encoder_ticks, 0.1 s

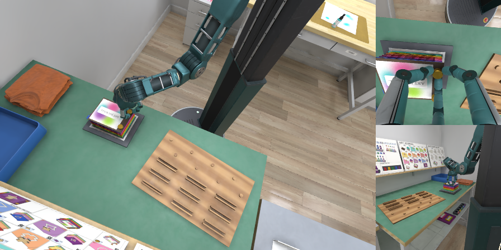R joints -26 19 86 -40 -99 -102, 479 115 99, 0 0 -100, -48 88 0, 20, tips 0 -20 152, 15 9 152, -15 9 152. Torso joints 836. Base. Camera 450 560 863, -25 -39 -89, -96 25 15
1754,2260,3026,1587,920,890,20,0,-20,152,15,9,152,-15,9,152,836,0,0,2048

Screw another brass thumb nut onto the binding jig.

1774,2195,3122,1680,1099,598,23,0,-21,151,16,9,152,-16,10,152,836,0,0,2048
